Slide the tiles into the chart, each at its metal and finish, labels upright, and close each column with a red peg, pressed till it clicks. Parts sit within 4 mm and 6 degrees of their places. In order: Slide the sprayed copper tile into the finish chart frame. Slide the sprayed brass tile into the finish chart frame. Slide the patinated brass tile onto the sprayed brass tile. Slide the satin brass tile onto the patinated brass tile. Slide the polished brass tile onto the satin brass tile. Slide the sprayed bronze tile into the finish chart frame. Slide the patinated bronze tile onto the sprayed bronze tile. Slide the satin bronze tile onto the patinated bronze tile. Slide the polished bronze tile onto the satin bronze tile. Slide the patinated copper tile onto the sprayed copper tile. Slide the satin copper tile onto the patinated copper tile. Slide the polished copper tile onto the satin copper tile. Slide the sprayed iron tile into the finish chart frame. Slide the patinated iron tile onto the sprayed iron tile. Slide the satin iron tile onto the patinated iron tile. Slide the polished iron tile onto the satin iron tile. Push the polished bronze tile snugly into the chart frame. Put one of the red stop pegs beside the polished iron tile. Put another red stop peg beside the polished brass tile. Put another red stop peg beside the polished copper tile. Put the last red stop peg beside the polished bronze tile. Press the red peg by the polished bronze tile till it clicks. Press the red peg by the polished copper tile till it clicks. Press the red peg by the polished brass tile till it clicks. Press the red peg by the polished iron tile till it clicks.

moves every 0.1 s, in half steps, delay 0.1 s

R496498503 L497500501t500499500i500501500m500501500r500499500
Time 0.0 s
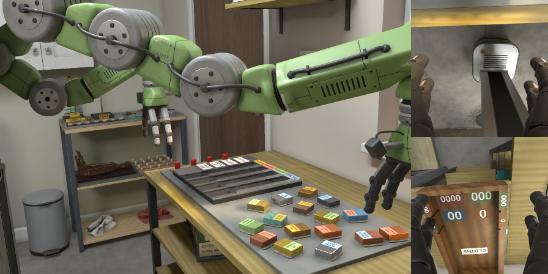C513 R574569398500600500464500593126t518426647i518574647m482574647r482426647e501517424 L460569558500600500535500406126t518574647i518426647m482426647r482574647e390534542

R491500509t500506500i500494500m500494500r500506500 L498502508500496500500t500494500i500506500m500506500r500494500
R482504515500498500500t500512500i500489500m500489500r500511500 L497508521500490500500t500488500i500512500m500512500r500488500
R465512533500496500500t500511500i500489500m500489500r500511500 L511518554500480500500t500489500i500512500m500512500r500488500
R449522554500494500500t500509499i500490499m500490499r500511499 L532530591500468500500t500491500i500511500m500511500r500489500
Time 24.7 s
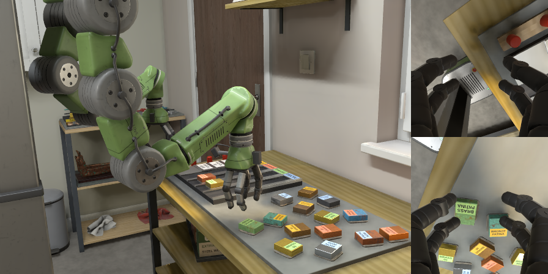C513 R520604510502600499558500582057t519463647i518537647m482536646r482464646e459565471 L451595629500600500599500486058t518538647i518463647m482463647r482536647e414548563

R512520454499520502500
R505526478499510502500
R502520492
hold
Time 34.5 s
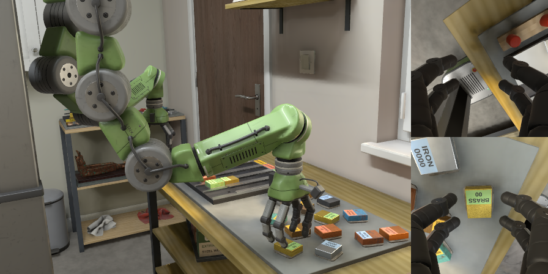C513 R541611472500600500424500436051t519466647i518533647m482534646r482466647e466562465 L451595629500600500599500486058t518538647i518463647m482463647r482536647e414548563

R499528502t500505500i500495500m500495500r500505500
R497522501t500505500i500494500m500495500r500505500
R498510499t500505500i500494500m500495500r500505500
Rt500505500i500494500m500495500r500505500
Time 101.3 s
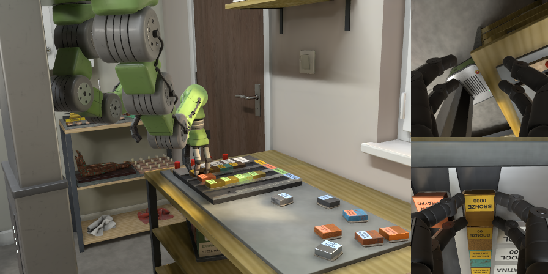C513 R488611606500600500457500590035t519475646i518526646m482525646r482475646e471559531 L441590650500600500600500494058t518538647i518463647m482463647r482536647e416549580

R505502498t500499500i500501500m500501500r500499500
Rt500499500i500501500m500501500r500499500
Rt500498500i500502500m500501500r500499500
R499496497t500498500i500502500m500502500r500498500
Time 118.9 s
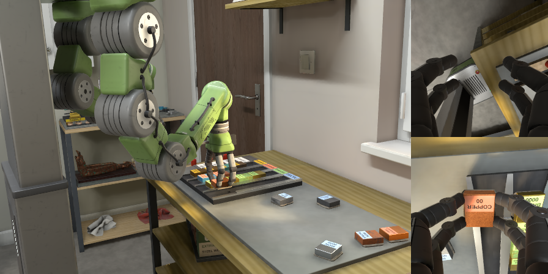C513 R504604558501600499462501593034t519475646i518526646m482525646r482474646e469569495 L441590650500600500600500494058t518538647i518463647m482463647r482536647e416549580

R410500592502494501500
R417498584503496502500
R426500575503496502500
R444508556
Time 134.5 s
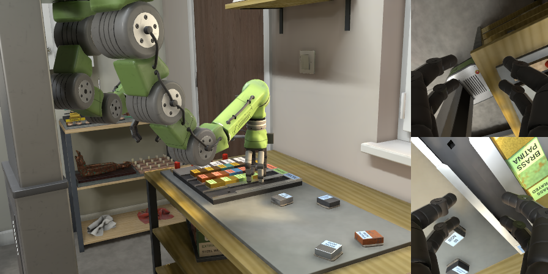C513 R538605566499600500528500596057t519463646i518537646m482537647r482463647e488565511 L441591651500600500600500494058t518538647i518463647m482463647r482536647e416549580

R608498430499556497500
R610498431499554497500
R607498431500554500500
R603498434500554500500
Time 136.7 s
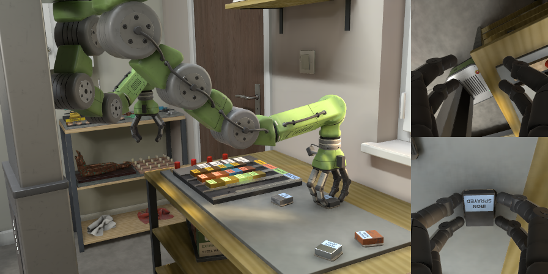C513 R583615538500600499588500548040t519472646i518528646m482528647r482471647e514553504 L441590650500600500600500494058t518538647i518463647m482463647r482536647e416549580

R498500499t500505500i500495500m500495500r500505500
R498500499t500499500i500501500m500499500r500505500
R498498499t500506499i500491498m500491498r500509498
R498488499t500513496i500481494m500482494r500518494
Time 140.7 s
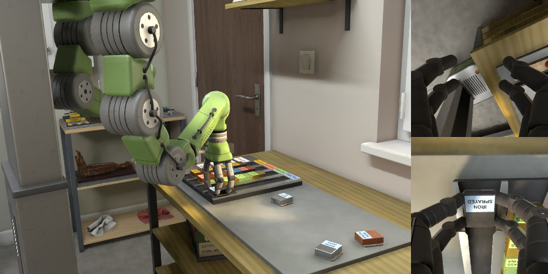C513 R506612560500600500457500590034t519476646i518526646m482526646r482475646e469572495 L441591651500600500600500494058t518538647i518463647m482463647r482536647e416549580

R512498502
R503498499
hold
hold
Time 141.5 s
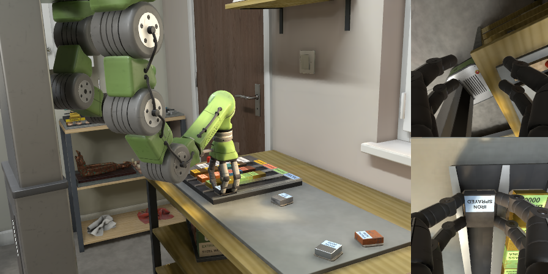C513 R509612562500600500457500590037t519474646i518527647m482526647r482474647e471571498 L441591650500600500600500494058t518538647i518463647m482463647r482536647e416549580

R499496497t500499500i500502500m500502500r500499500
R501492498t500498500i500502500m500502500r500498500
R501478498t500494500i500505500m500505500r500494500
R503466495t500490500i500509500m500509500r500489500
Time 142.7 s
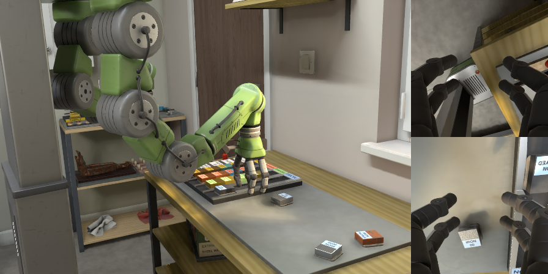C513 R530605541500600500464500593057t519463646i518537646m482537647r482463647e475569493 L441590650500600500600500494058t518538647i518463647m482463647r482536647e416549580

R591498407499512497500
R591498407499512497500
R589500406498510499500
R588498407498510499500
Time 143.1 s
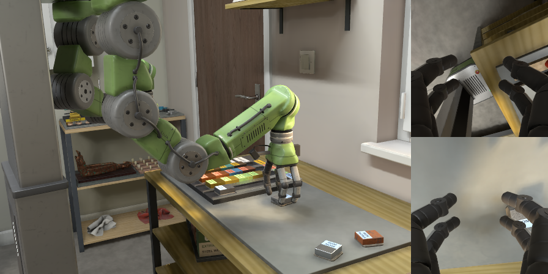C513 R551605519499600500473499596057t519463646i518537646m482537647r482463647e485567488 L441590650500600500600500494058t518538647i518463647m482463647r482536647e416549580

R591498407498510499500
R590498408499510497500
R590498408499512497500
R588498407499512497500
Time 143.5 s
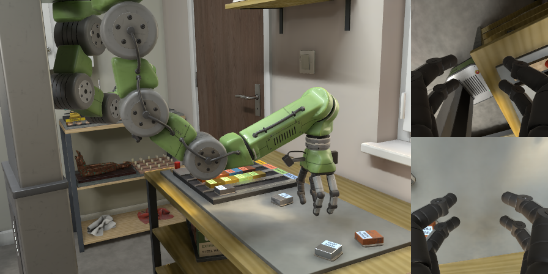C513 R570605500499600500480500598057t519463646i518537646m482537647r482463647e497563485 L441590650500600500600500494058t518538647i518463647m482463647r482536647e416549580

R587498409499510497500
R581498417499508497500
R564502435498508499500
R544508454498506499500
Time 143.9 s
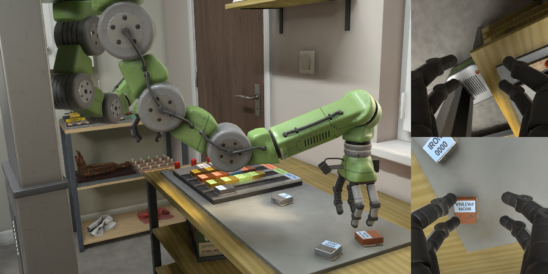C513 R585605484500600500486500599057t519463646i518537646m482537647r482463647e508559480 L441590650500600500600500494058t518538647i518463647m482463647r482536647e416549580

R525514475499504497500
R509514491
R501510498
R497502501
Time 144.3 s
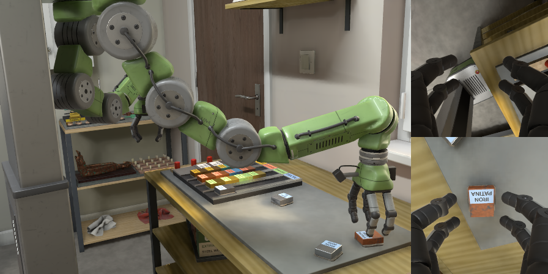C513 R590609479500600500489500599057t519463646i518537646m482537647r482463647e513556478 L441590650500600500600500494058t518538647i518463647m482463647r482536647e416549580

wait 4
R497498501
hold
R497498501
hold
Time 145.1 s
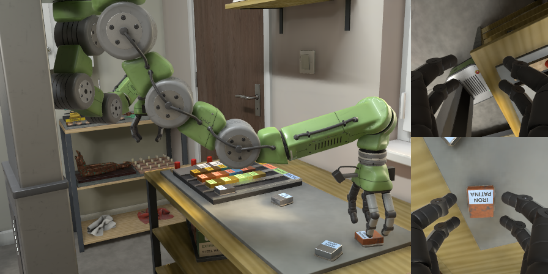C513 R590609480500600500488500599057t519463646i518537646m482537647r482463647e513556478 L441590650500600500600500494058t518538647i518463647m482463647r482536647e416549580

hold
R499508502500498500500t500505500i500495500m500495500r500505500
R501516503
R501526503500498500500t500505500i500495500m500495500r500505500
R501530503t500505500i500495500m500495500r500505500
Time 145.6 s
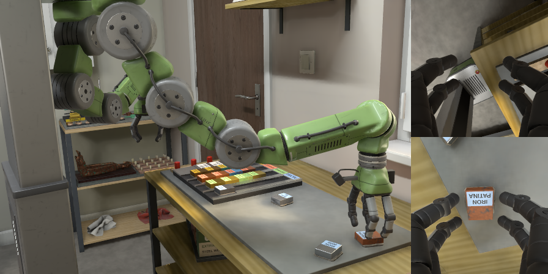C513 R590612480500600500487500599048t519468646i518532647m482533647r482467647e513556478 L441590650500600500600500494058t518538647i518463647m482463647r482536647e416549580

R497524501500498500500t500505500i500495500m500495500r500505500
R497510501t500505500i500495500m500495500r500505500
Rt500505500i500495500m500495500r500505500
R498498499t500505500i500495500m500495500r500505500
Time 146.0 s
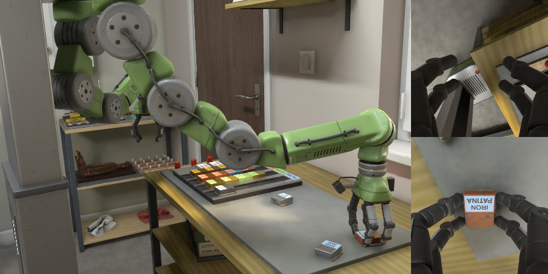C513 R590615481500600500486500599038t519474647i518528647m482527647r482473647e513557478 L441590650500600500600500494058t518538647i518463647m482463647r482536647e416549580

Rt500501500i500499500m500499500r500501500
R498496499t500506498i500490497m500490497r500510497
R498486499t500513495i500480493m500480493r500519493
R498470499t500518493i500473490m500474490r500526490
R496454500t500517494r500525491
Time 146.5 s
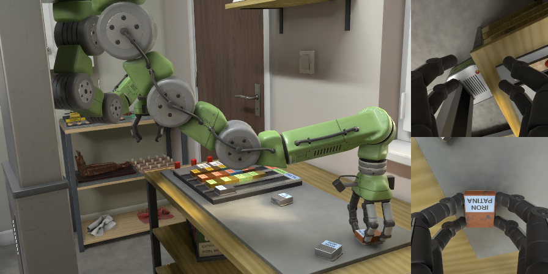C513 R590614480500600500486500599035t519475646i518526646m482526646r482475646e513557478 L441590650500600500600500494058t518538647i518463647m482463647r482536647e416549580

R491446504i500475491
R477456517500498500500
R457474531500496500500
R433488550500494500500
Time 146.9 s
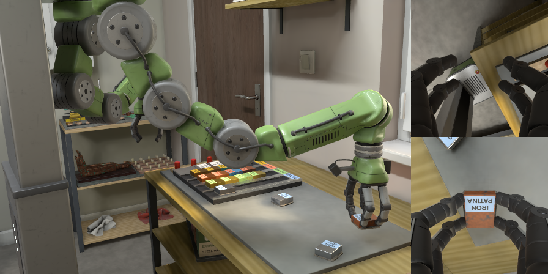C513 R587605483501600500486500599034t519476646i518526646m482525646r482475646e512556479 L441590650500600500600500494058t518538647i518463647m482463647r482536647e416549580

R415494562500494500500
R402498573501492503500
R397500578501490503500
R397500578501490503500
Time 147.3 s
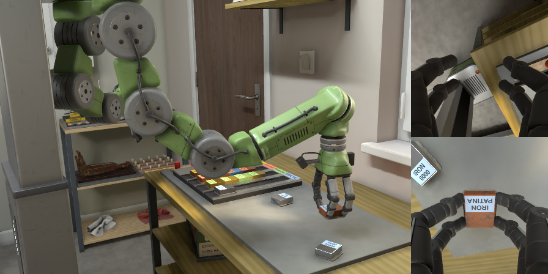C513 R567604498501600500479500598034t519476646i518526646m482525646r482475646e494564484 L441590650500600500600500494058t518538647i518463647m482463647r482536647e416549580

R394502578501490503500
R394502578501490503500
R394502578502492501500
R395500577502492501500
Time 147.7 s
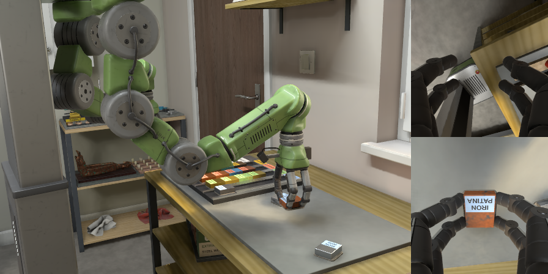C513 R548604513501600500474500596034t519476646i518526646m482525646r482475646e482567485 L441590650500600500600500494058t518538647i518463647m482463647r482536647e416549580

R395500577499490502500
R395500577499490502500
R394502578501490503500
R394500578501492503500
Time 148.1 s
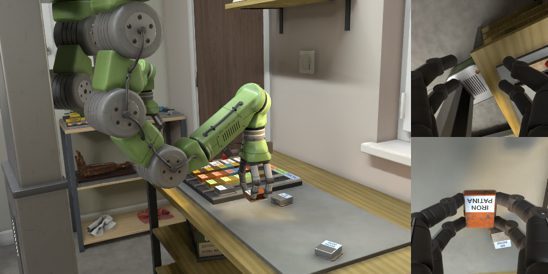C513 R524604531501600499466501594034t519476646i518526646m482525646r482475646e468569485 L441590650500600500600500494058t518538647i518463647m482463647r482536647e416549580

R395500577501492503500
R398500576502490501500
R402502573502490501500
R416504561501492503500
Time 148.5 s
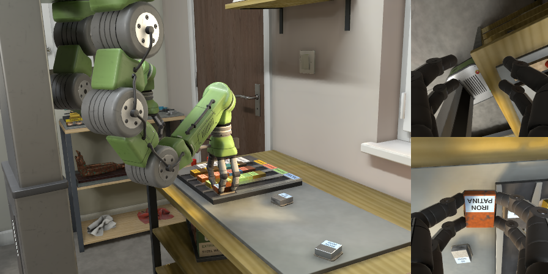C513 R503604547501600499460501592034t519476646i518526646m482525646r482475646e465569486 L441590650500600500600500494058t518538647i518463647m482463647r482536647e416549580

R435508546
R459516528503498502500
R481522514503498502500
R494518503
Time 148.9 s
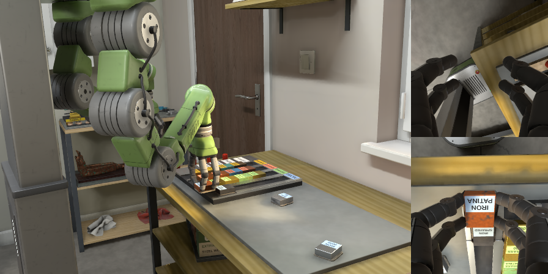C513 R493607554500600500458500591034t519476646i518526646m482525646r482475646e464571488 L441591651500600500600500494058t518538647i518463647m482463647r482536647e416549580

R498508499
hold
hold
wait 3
R500500496
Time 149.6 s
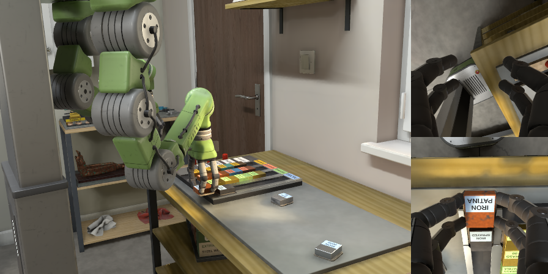C513 R493608554500600500458500591034t519476646i518526646m482525646r482475646e464572488 L441591650500600500600500494058t518538647i518463647m482463647r482536647e416549580

hold
hold
hold
R500506500500498500500
R503512502500496500500
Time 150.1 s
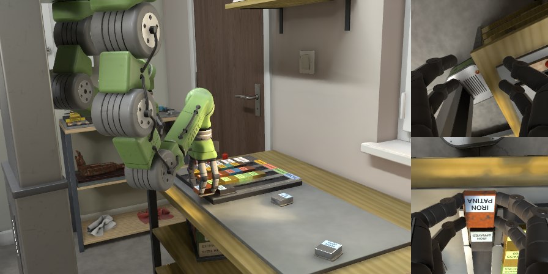C513 R493609554500600500458500591034t519476646i518526646m482525646r482475646e464572488 L441590650500600500600500494058t518538647i518463647m482463647r482536647e416549580

R505516503
R510514503
R518508505
R528502511
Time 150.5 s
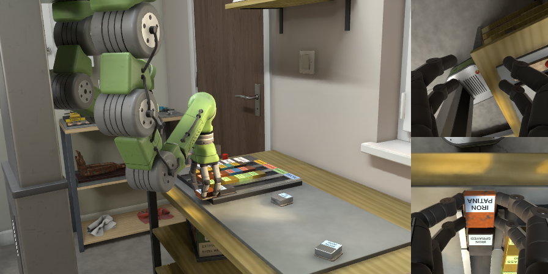C513 R496612555500600500457500590034t519476646i518526646m482525646r482475646e465573489 L441591650500600500600500494058t518538647i518463647m482463647r482536647e416549580

R538500514
R541498516
R540498518
R539498517
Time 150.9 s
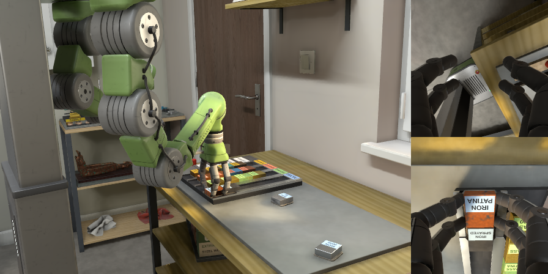C513 R503612559500600500457500590034t519476646i518526646m482525646r482475646e468573493 L441591650500600500600500494058t518538647i518463647m482463647r482536647e416549580

R528500511
R518498505
R508498502
hold
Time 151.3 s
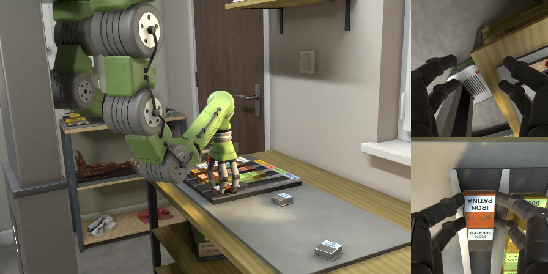C513 R508612561500600500456500590034t519476646i518526646m482525646r482475646e471571498 L441591651500600500600500494058t518538647i518463647m482463647r482536647e416549580

hold
hold
R503500499t500508498i500487497m500487497r500512497
R504500500t500501500i500499500m500499500r500501500
R505498498t500499500i500501500m500501500r500499500
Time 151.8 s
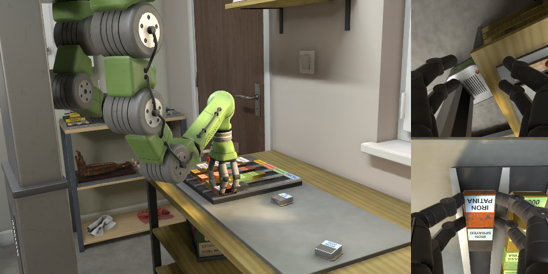C513 R509612561500600500456500590035t519475646i518526646m482526646r482475646e471571498 L441591650500600500600500494058t518538647i518463647m482463647r482536647e416549580

Rt500499500i500501500m500501500r500499500
R501498498t500498500i500501500m500501500r500498500
R501492498t500497500i500502500m500502500r500497500
R501478498t500491500i500509500m500509500r500490500
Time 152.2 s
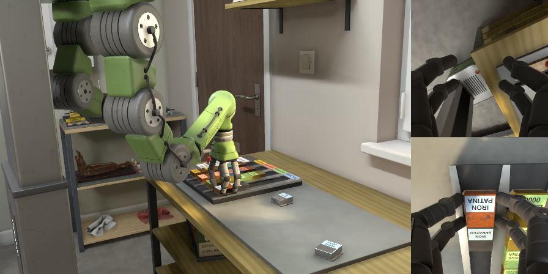C513 R509612562500600500457500590040t519473646i518529647m482528647r482473646e472571498 L440591650500600500600500494058t518538647i518463647m482463647r482536647e416549580

R501466498501498498500t500491500m500509500r500488500
R505468496500488500500i500506500r500492500
R508478493500474500500m500503500r500497500
R519490490500456500500
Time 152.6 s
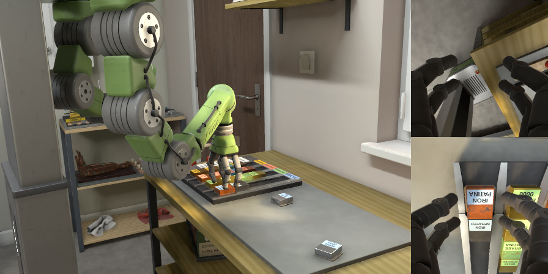C513 R510606561500600500451500587056t519464646i518536647m482536647r482463646e472569499 L441591650500600500600500494058t518538647i518463647m482463647r482536647e416549580

R527496485500438500500
R534498485500424500500
R537498484501416498500
R537500484501412498500
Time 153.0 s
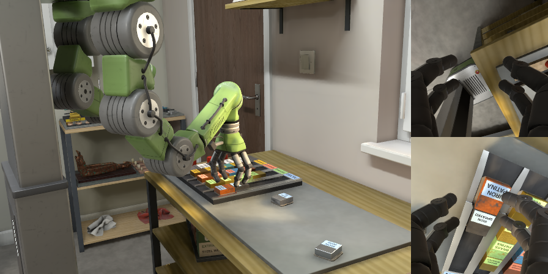C513 R515605559500600500422500562057t519464646i518536647m482537647r482463646e474567499 L441591650500600500600500494058t518538647i518463647m482463647r482536647e416549580

R538500482500410500500
R539498483500410500500
R539498483501412498500
R538498482501412498500
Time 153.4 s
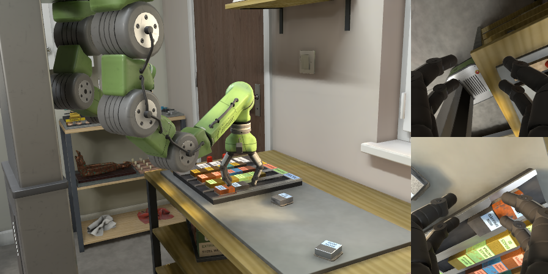C513 R524605556500600500400500495057t519464646i518536647m482537647r482463646e478563499 L441590650500600500600500494058t518538647i518463647m482463647r482536647e416549580

R538500482501412498500
R538498482500412500500
R538498482500412500500
R538498482501410498500
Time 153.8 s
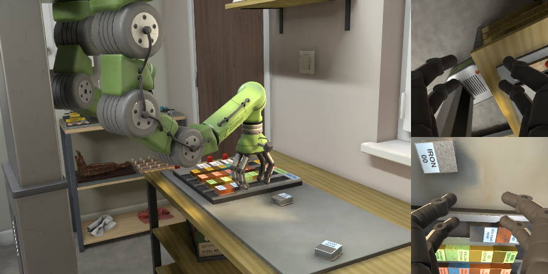C513 R532605553499600500422499437057t519464646i518536647m482537647r482463646e481560499 L441590650500600500600500494058t518538647i518463647m482463647r482536647e416549580

R537500484501410498500
R538498482501412498500
R537498484501412498500
R539498483501412498500
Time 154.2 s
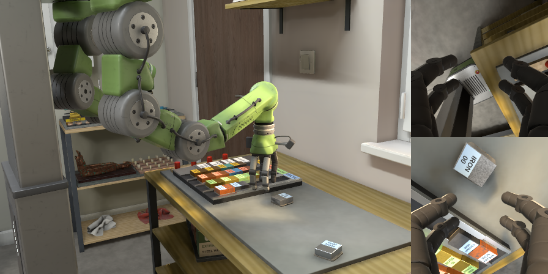C513 R540605549500600500476500403057t519464646i518536647m482537647r482463646e484557499 L441590650500600500600500494058t518538647i518463647m482463647r482536647e416549580

R538498485500412500500
R534498485500420500500
R528500486501430498500
R520508488501450498500e510482499 Le502502501
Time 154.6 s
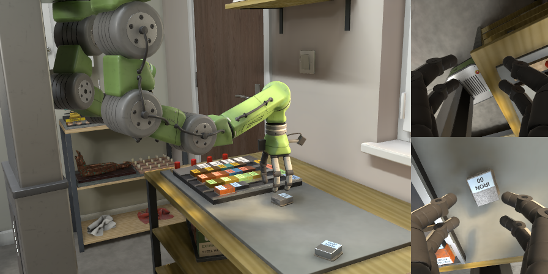C513 R547605547499600500529500404057t519464646i518536647m482537647r482463646e488554500 L441590650500600500600500494058t518538647i518463647m482463647r482536647e416549580

R511516492500468500500
R505516496500484500500
R502512497
hold
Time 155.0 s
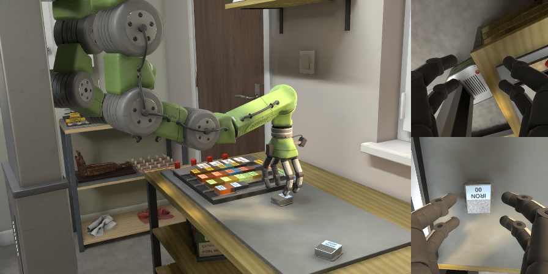C513 R551608546499600500554500416057t519464646i518536647m482537647r482463646e489552500 L441591650500600500600500494058t518538647i518463647m482463647r482536647e416549580

R498500499
R498500499
hold
Rt500503500i500497500m500497500r500503500
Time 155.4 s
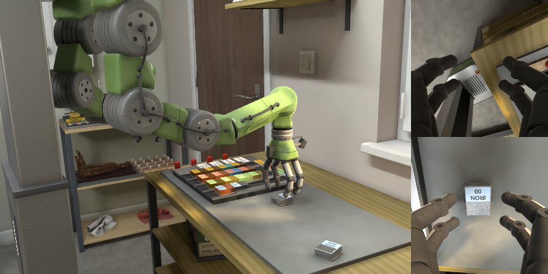C513 R551609546500600500554500416057t519464646i518536647m482537647r482463646e489552500 L441590650500600500600500494058t518538647i518463647m482463647r482536647e416549580

R500506500t500505500i500495500m500495500r500505500
R499516502m500495500
R499528502t500505500i500495500m500495500r500505500
R500532500t500504500i500495500m500495500r500505500
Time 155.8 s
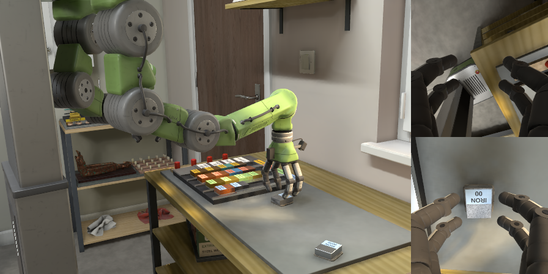C513 R551611546499600500554500416048t519468646i518532647m482533647r482467646e490553500 L441590650500600500600500494058t518538647i518463647m482463647r482536647e416549580

R499524497t500504500i500495500m500495500r500505500
R499510497t500504500i500495500m500495500r500505500
Rt500504500i500495500m500495500r500505500
Rt500504500i500495500m500495500r500505500
